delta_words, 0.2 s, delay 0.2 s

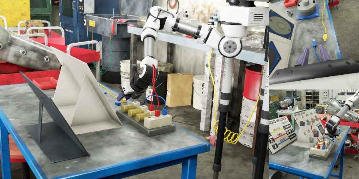R -37 480 1586, -47 65 60, 79 0 61, 36. Base. Camera 527, 1 27 96, 100 -3 0

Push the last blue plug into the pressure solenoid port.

R left 6 down 10 away 8 ccw 1 close 11 B500500500
